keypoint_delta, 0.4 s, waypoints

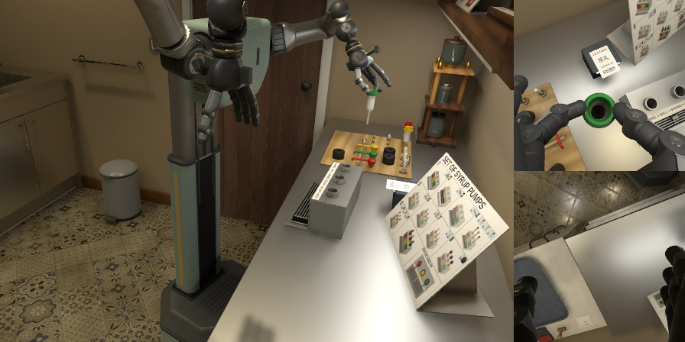R -53 306 826, 0 100 0, 57 0 82, 126, tips 0 -75 145, 23 74 147, 0 74 147, -23 74 147. L 428 386 1472, 41 79 -46, -75 0 -66, 25, tips 0 22 144, 23 -78 145, 0 -20 145, -23 -80 145. Base. Camera 1626, 2 44 90, 100 -3 0

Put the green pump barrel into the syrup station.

R499500500501500500501500500 L436516390465500494453501458t500489496i500500500m500517494r500500500 B500500500
